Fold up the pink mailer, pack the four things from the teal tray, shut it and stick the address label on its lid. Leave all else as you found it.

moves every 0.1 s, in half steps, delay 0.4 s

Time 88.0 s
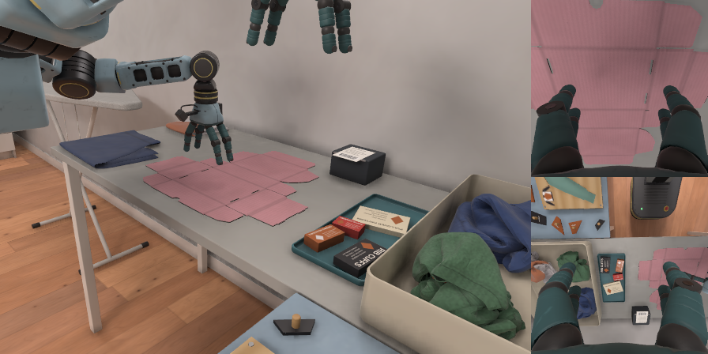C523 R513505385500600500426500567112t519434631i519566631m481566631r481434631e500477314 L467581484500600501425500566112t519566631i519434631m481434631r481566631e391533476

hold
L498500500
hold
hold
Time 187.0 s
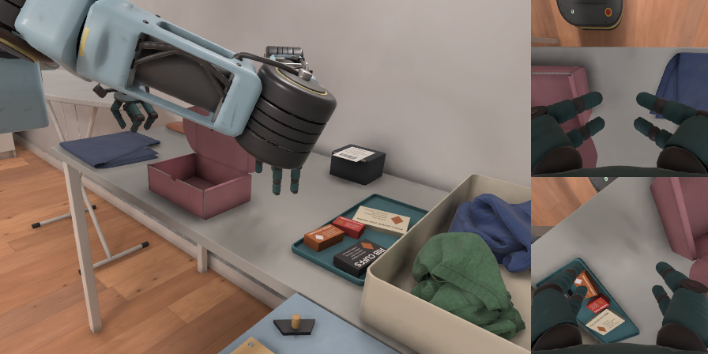C523 R522572421500600500487500599097t519444631i519556631m481557631r481444631e509522346 L411567489502600502425500566037t519526611i519473611m481474611r481526611e334521488

R540496475 L452486513
hold
R504500496
R500500498
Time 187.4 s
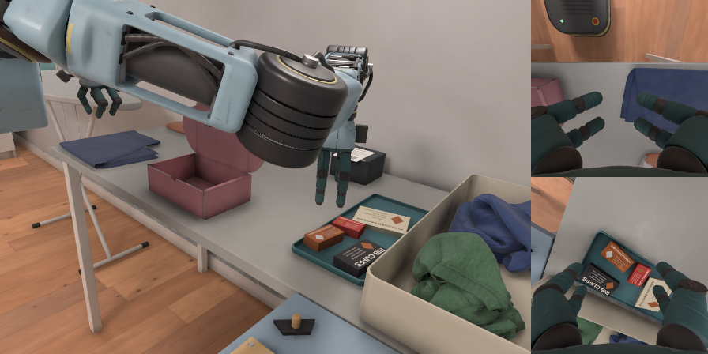C523 R541570410500600501522500598097t519444631i519556631m481557631r481444631e509520340 L392562495501600502425500567037t519526611i519473611m481474611r481526611e314504481

R498500498500500500500
hold
hold
L498500500
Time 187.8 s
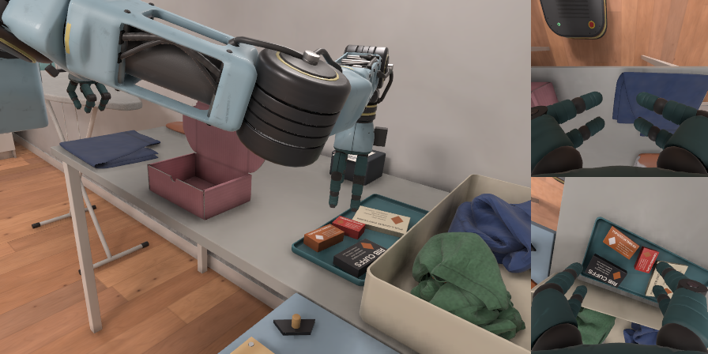C523 R544570408501600500528499596097t519444631i519556631m481557631r481444631e510519339 L388561497500600502425499567037t519526611i519473611m481474611r481526611e313502480

L498502500
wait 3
B501500501
B505496511
B514489529
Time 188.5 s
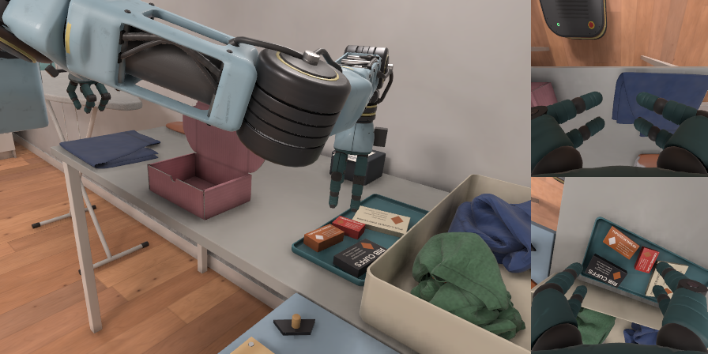C523 R544570408500600500528500596097t519444631i519556631m481557631r481444631e510519340 L388561497500600502425499567037t519526611i519473611m481474611r481526611e313502480

B522484545
B526481552
B525482549
B519486537
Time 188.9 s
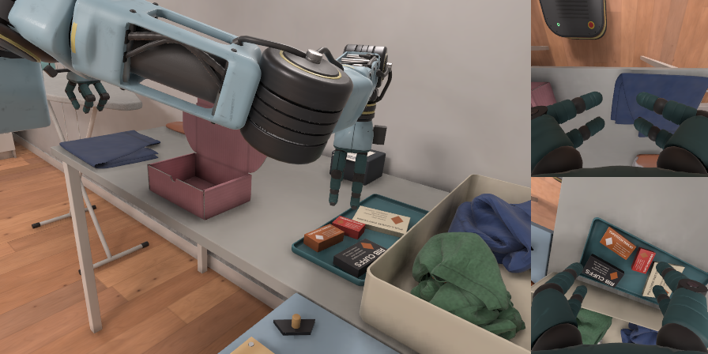C523 R545569415501600501524499597097t519444631i519556631m481557631r481444631e514519345 L385561497501600502423499563037t519526611i519473611m481474611r481526611e312502478

B509494519
hold
hold
hold
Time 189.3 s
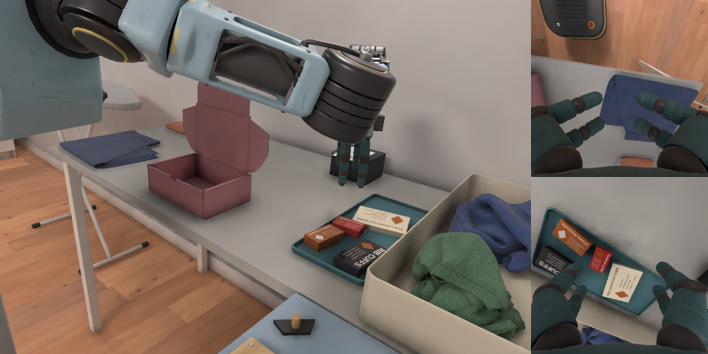C523 R552571440500600500510500599097t519444631i519556631m481557631r481444631e529519366 L383561499500600501415499552037t519526611i519473611m481474611r481526611e310502469

hold
hold
hold
hold
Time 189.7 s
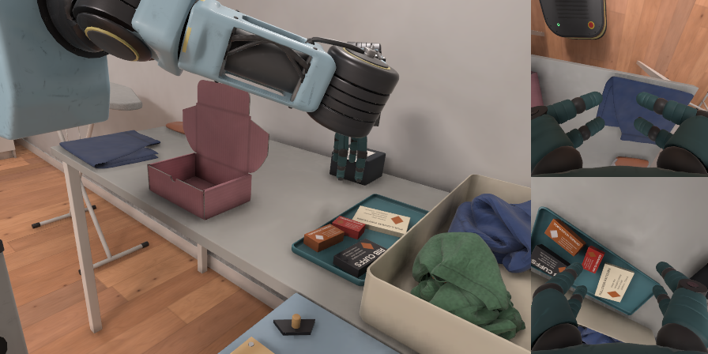C523 R550569441501600501510499600097t519444631i519556631m481557631r481444631e530519367 L380561498500600502414499551037t519526611i519473611m481474611r481526611e310502468

L496498496
hold
hold
R528500490500514500500
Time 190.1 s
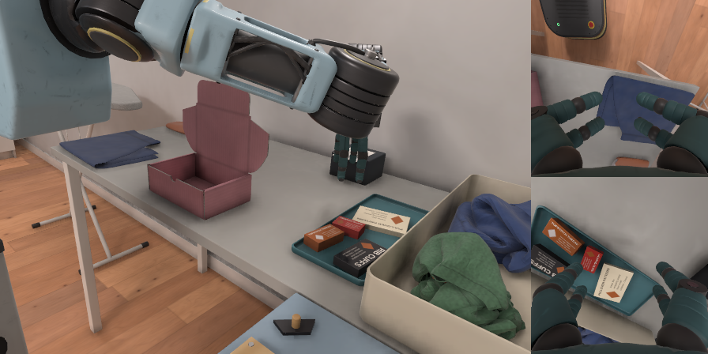C523 R551570441500600500510500600097t519444631i519556631m481557631r481444631e530519367 L381561499500600502414499551037t519526611i519473611m481474611r481526611e310502468

R558498477500528500500
R589498465500542500500
R605498460500550500500
R597498462500548500500
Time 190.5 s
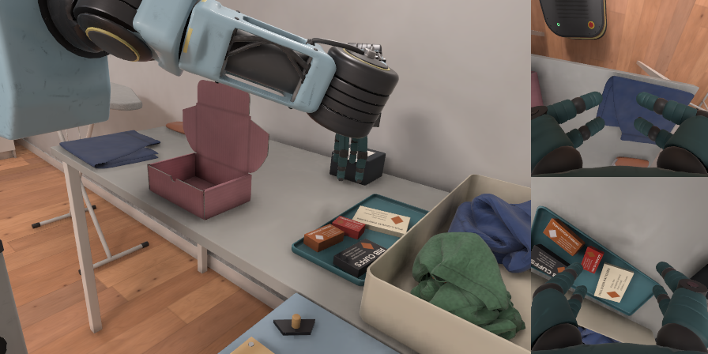C523 R553570441500600500513500599097t519444631i519556631m481557631r481444631e530519367 L381561499500600502414499551037t519526611i519473611m481474611r481526611e310502468

R580498469500540500500
R550498479
R524498490500512498500
hold
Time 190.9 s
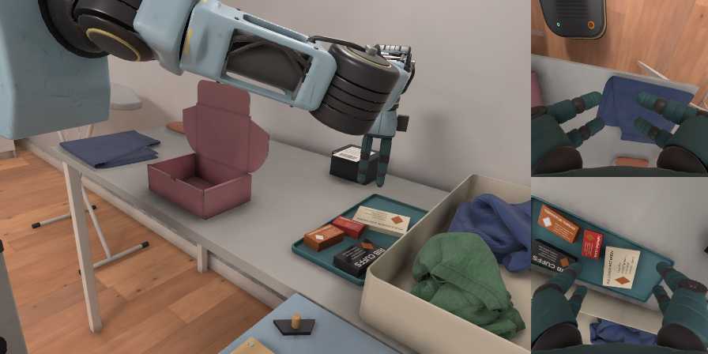C523 R568570435499600500536500593097t519444631i519556631m481557631r481444631e530518368 L381561499500600502414499551037t519526611i519473611m481474611r481526611e310502468

hold
hold
hold
Rt500498501i500502500m500501501r500498500
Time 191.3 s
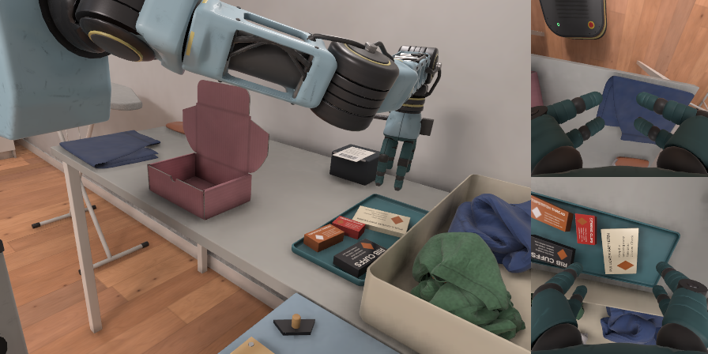C523 R574570433499600500546500589097t519444631i519556631m481557631r481444631e530517370 L381561499500600502414499551037t519526611i519473611m481474611r481526611e310502468

Rt500495501i500505500m500504501r500495500
Rt500492500i500508500m500507500r500492500
Rt500493500i500508500m500508500r500492500
hold
Rt500498500
hold
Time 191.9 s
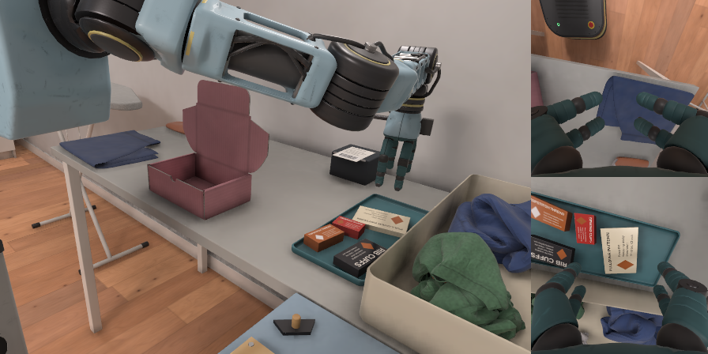C523 R574570433500600500546500589106t519439631i519561631m481560631r481439631e530517370 L381561499500600502414499551037t519526611i519473611m481474611r481526611e310502468

hold
Lt500501501
Lt500505506i500495506m500495506r500505506
Lt500517516i500483516m500483516r500517516
Lt500529519i500470519m500469520r500531520
Lt500533513i500470515m500470515r500530515
Lt500522505i500480507
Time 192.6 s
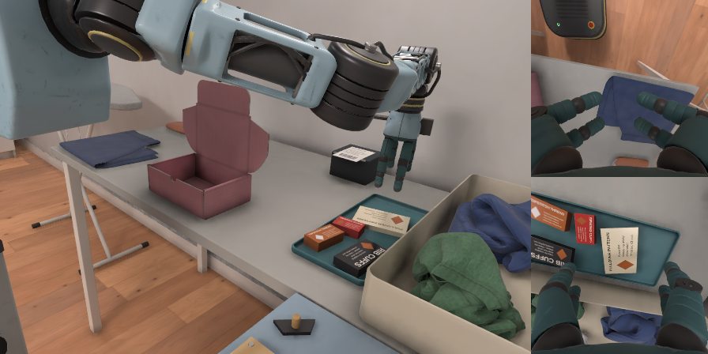C523 R574570433500600500546500589112t519434631i519566631m481566631r481434631e530517370 L381561499500600502414499551039t519528612i519472612m481473612r481527612e310502468

Lt500511501i500486501m500486501r500514501
Lt500503500
hold
R498504498t500505500i500495500m500495500r500505500 Lr500501500
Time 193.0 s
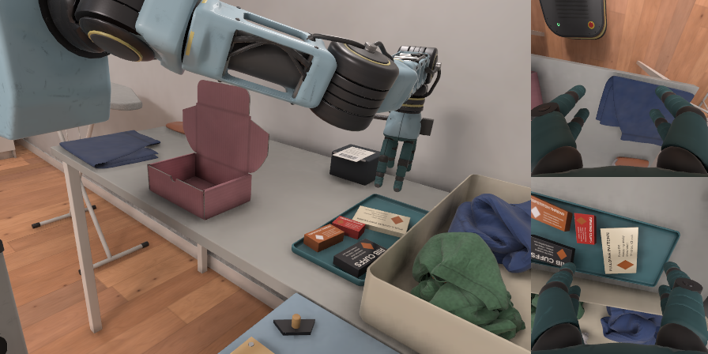C523 R574570433500600500546500589112t519434631i519566631m481566631r481434631e530517370 L381561499500600502414499551106t519563631i519441632m481441631r481559631e310502468

R498534500500498500500
R498570500i500495500m500495500
R498594500500496500500t500504500i500495500m500496500r500504500
R500600500t500504500i500496500m500496500r500504500
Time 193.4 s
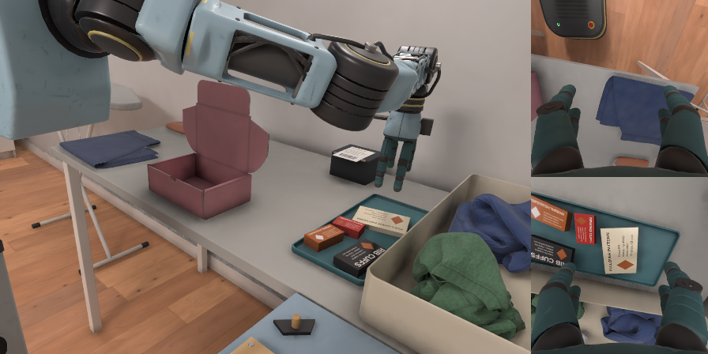C523 R574570433500600500546500589112t519435631i519565631m481565631r481435631e530517370 L381561499500600502414499551112t519566631i519434631m481434631r481566631e310502468

R500588500t500502500i500496501m500496501r500504501
R498576498500498498500t500506501i500490502m500490502r500510502
R498562498t500501500i500498500m500498500r500502500
R498552498t500504501i500494501m500494501r500506501
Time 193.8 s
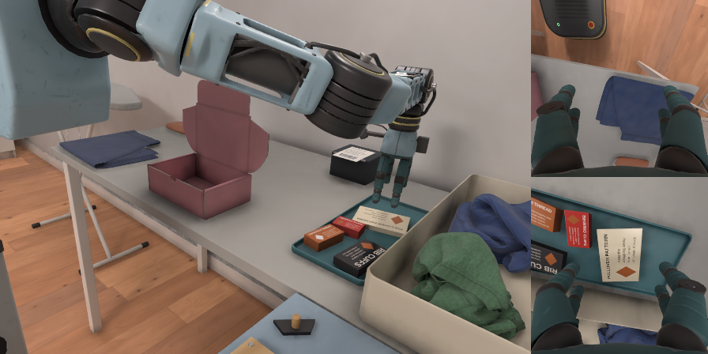C523 R574583433499600500545500589101t519442631i519559631m481559631r481440631e529522372 L381561499500600502414499551112t519566631i519433631m481433631r481566631e310502468

R500534498t500498499i500504498m500504498r500497498
Ri500504499m500504499
hold
R498500498t500504500i500496500m500497500r500504500
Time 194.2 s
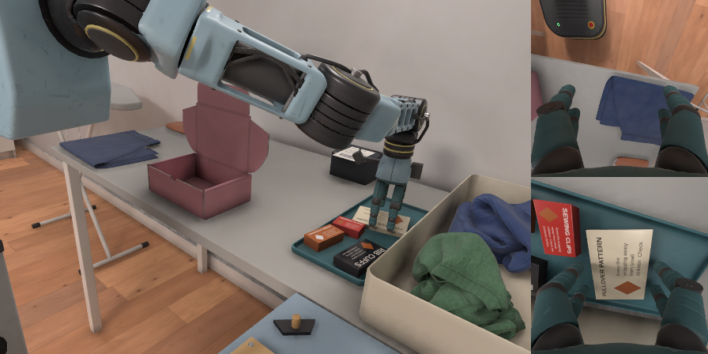C523 R574595433500600500544500590093t519445632i519554632m481554632r481446632e526526375 L381561499500600502414499551112t519566631i519433631m481433631r481566631e310502468

Rt500505500i500496500r500505500
Rt500505500r500505500
Rt500505500i500496500m500496500r500505500
Rt500505500i500496500r500505500
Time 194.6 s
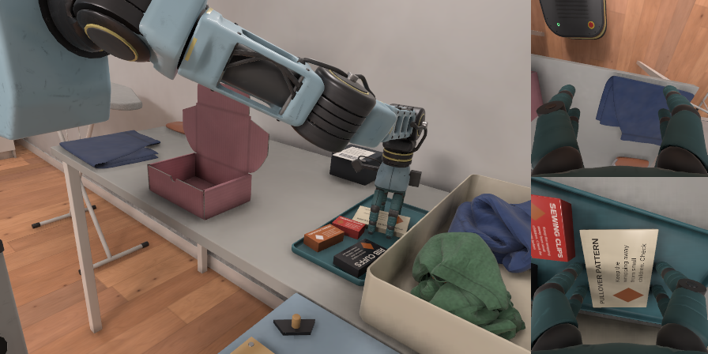C523 R574598433500600500544500590096t519444631i519556631m481556632r481444631e526527376 L381561499500600502414499551112t519566631i519433631m481433631r481566631e310502468

Rt500505500i500496500m500496500r500505500
Rt500505500i500496500m500496500r500505500
Rt500499500i500501500r500501500
Rt500502500i500496500r500504500
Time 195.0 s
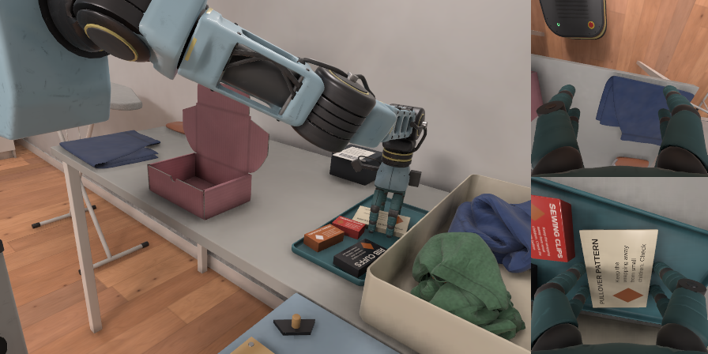C523 R574598433500600500544500590084t519451631i519551631m481552631r481450631e526527376 L381561499500600502414499551112t519566631i519433631m481433631r481566631e310502468

Rt500506501i500490501m500491501r500509501
Rt500510500i500484501m500486501r500515500
Rt500510500m500485501r500515500
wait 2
R498458498
R494416498
R464380495e523458446
R426374489
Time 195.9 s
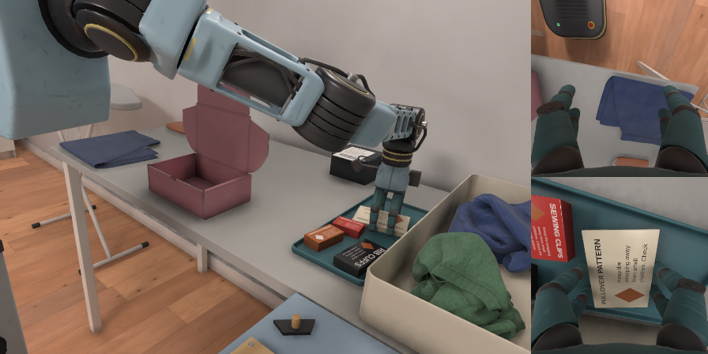C523 R574598433500600500544500590079t519454631i519550631m481550631r481454631e526527376 L381561499500600502414499551112t519566631i519433631m481433631r481566631e310502468

R378400482
R342436474
R318464473
R310478473
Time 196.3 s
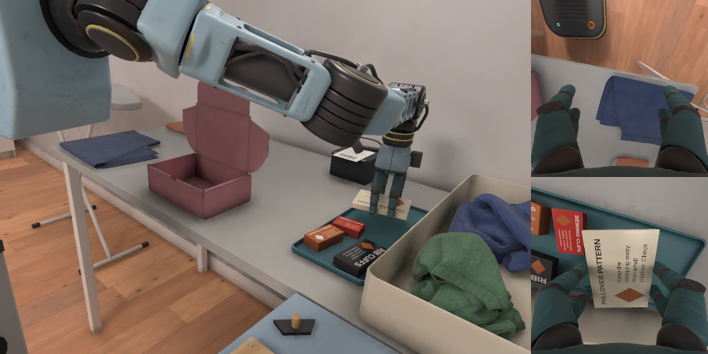C523 R570582433501600500544499590079t519454631i519549631m481550632r481454631e529521367 L381561499500600502414499551112t519566631i519433631m481433631r481566631e310502468

R306480475
R306482479500498504500
R310484497500486504500
R318486521500470504500e493544564
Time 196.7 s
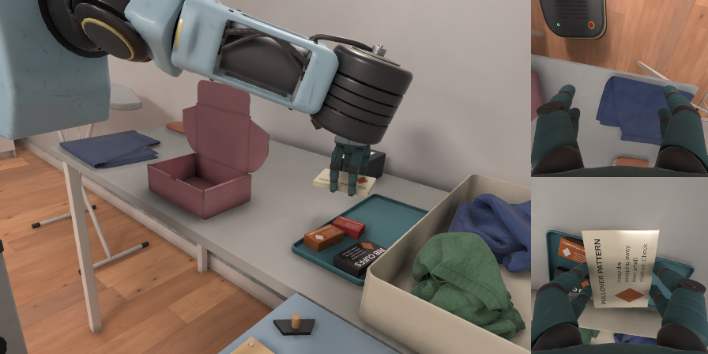C523 R542573430502600500544499590079t519454631i519549631m481550632r481454631e530518354 L381561499500600502414499551112t519566631i519433631m481433631r481566631e310502468

R333490551498438504500e488558606
R347492576498410504500e476558636
R360494598500390502500
R366496610500382502500
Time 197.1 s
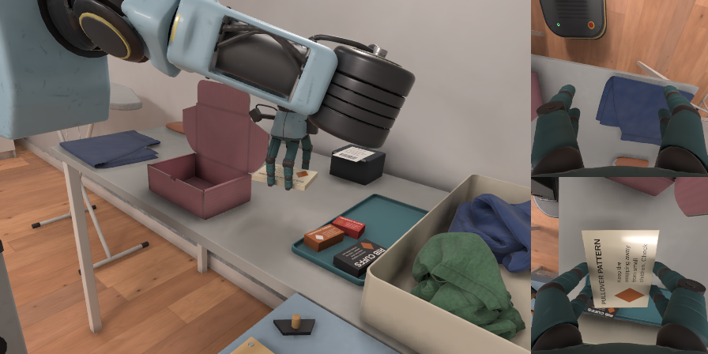C523 R510571429501600500538499593079t519454631i519549631m481550632r481454631e529520355 L381561498500600502414499551112t519566631i519433631m481433631r481566631e310502468

R372496614502384502500e449498661
R380496608502390502500e442482649
R401496592502408500500e446478619
R425498569502428500500
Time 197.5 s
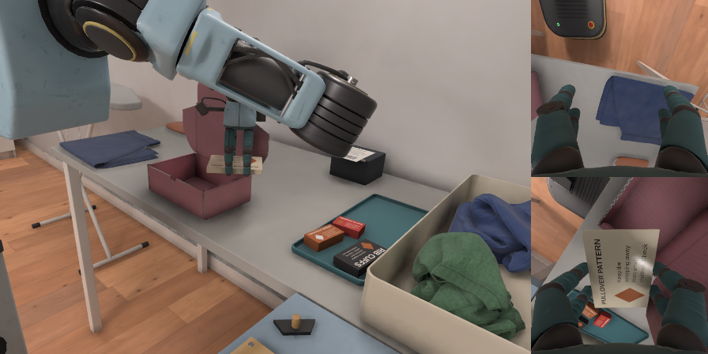C523 R486570444500600499482501598079t519454631i519549631m481550632r481454631e524529379 L381561499500600502414499551112t519566631i519433631m481433631r481566631e310502468

R455498541502456500500
hold
R494498504
R500498500502498502500
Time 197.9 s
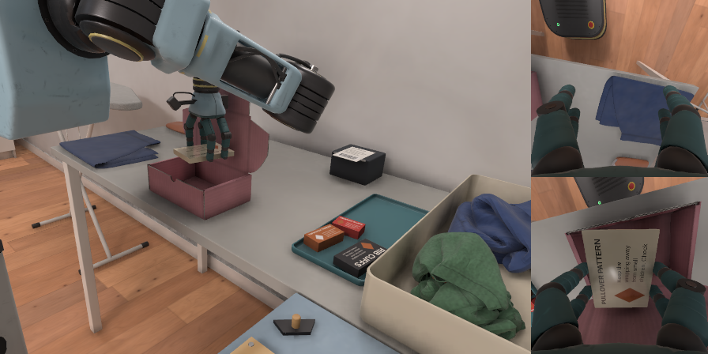C523 R469570461501600499432501573079t519454631i519549631m481550632r481454631e515527401 L380561499500600502414499551112t519566631i519433631m481433631r481566631e310502468

R500500498502500502500
R500500498
hold
R502518498
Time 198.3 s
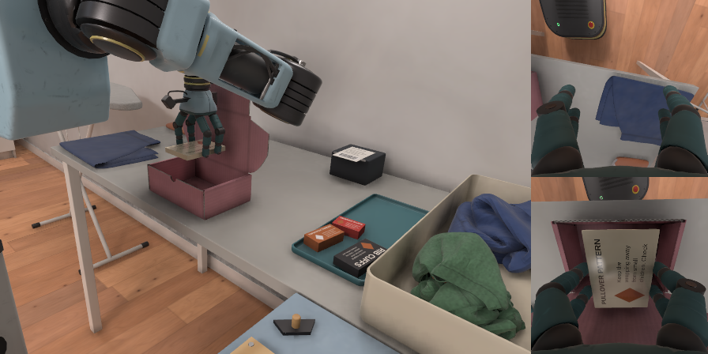C523 R466570463500600500425501566079t519454631i519549631m481550632r481454631e513526404 L381561499500600502414499551112t519566631i519433631m481433631r481566631e310502468

R504554500
R506586502
R504602502
R502600500
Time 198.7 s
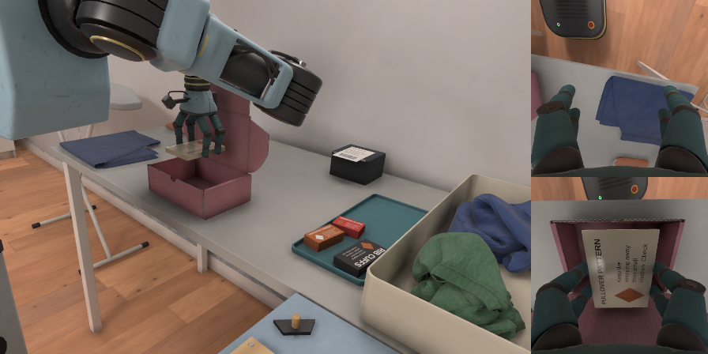C523 R466570464500600500425500566079t519454631i519549631m481550632r481454631e513527404 L380561499500600502414499551112t519566631i519433631m481433631r481566631e310502468

R500590498
R502574496
R502556496
R502536496t500504500i500492500m500493500r500507500
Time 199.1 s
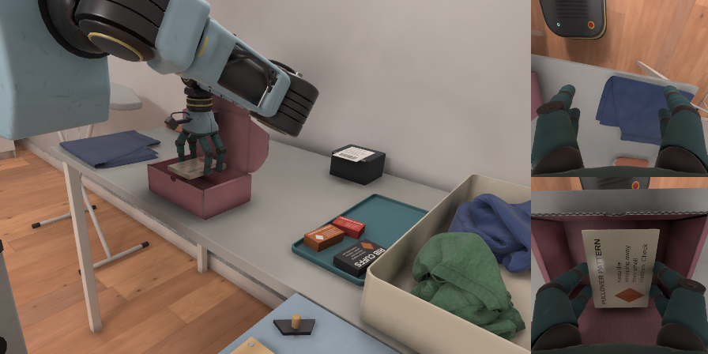C523 R467586464500600499425500566079t519454631i519549631m481550632r481454631e511532402 L380561499500600502414499551112t519566631i519433631m481433631r481566631e310502468

R500518498t499500500i500500501m500501500r500501500
Rt500498500i500502500m500502500r500498500
Rt500496500i500504500m500504500r500496500
Rt500489500i500509500m500509500r500489500
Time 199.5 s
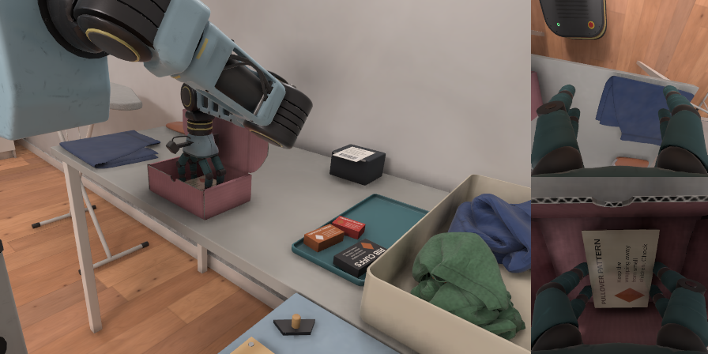C523 R467597464500600500425500566079t519454631i519550631m481550631r481454631e509536401 L380561499500600502414499551112t519566631i519433631m481433631r481566631e310502468

Rt500490500i500509500m500509500r500489500
Rt500494500i500503500m500503500r500493500
hold
hold
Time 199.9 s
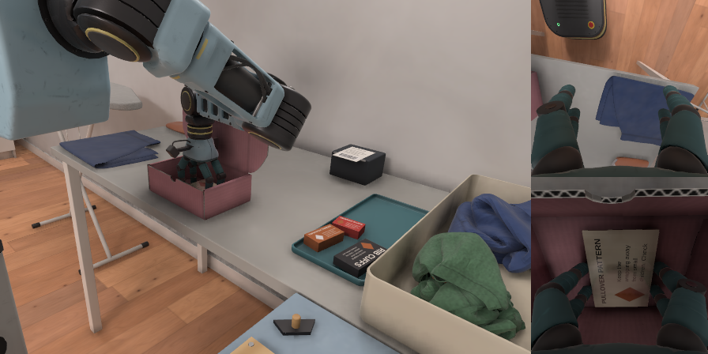C523 R467598464500600500425500566089t518449631i519554631m481555631r481450631e509536401 L380561499500600502414499551112t519566631i519433631m481433631r481566631e310502468

hold
R500458496
R500412494t500506500i500495500m500495500r500506500
R502364492t500512500i500489500m500489500r500512500e526450512
R512346480t500512500m500489500
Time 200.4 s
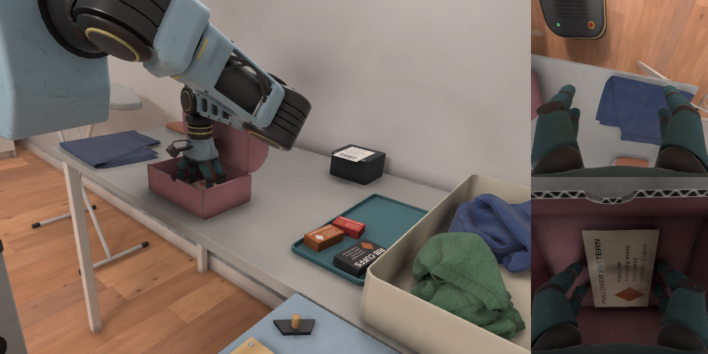C523 R467598464500600500425500566098t518443631i519557631m481558631r481443631e509536401 L380561499500600502414499551112t519566631i519433631m481433631r481566631e310502468

R547376445t500512500i500489500m500489500r500511500
R589424405t500512500i500490500m500489500r500511500
R622466378t500510500i500489500m500489500r500511500
R638488368t500505500i500490500m500490500r500504500
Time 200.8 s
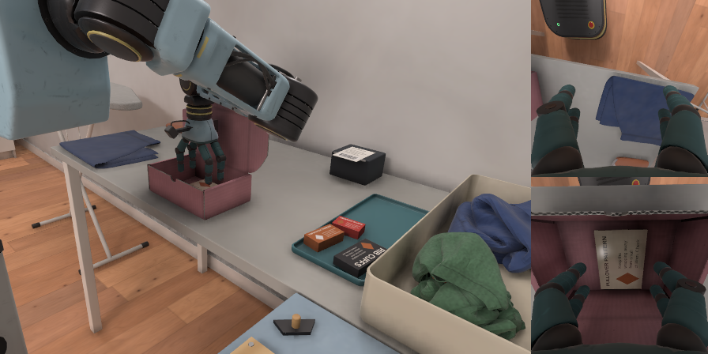C523 R467579463500600501425499567080t518453631i519549632m481549632r481452631e513530402 L380561499500600501414499551112t519566631i519433631m481433631r481566631e310502468

R646498370498504500500t500503500i500496500m500496500r500505500
R652500378498510498500t500501500m500500499r500501500
R658500386498514498500t500505499i500495499m500495499r500507499
R664498393496518498500t500501500i500498500m500498500r500502500
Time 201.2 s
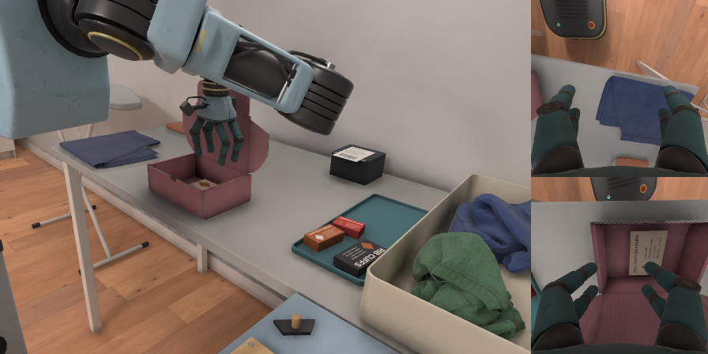C523 R484570446499600501425499566057t518465631i519538632m481538632r481462631e526524382 L381561499500600501414499551112t519566631i519433631m481433631r481566631e310502468

R664498401498518500500t500503499i500494499m500494499r500505499
R657498408498518500500t500498500i500501500m500501500r500499500
R631498422498514498500i500501500m500501500r500499500
R599498440500512498500
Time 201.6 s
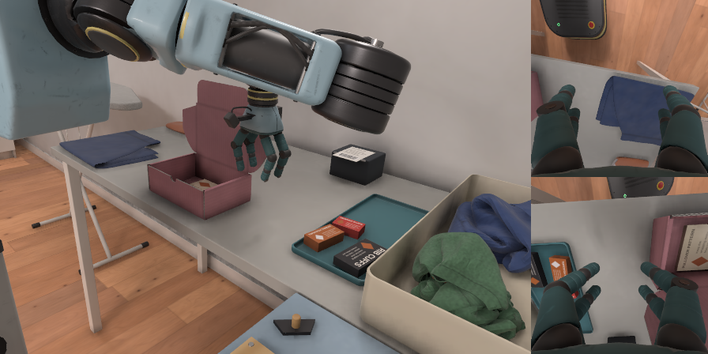C523 R510570427500600501430499571050t518468631i519534631m481534631r481466631e531513353 L381561499500600502414499551112t519566631i519433631m481433631r481566631e310502468

R559498465
R528498482
hold
hold
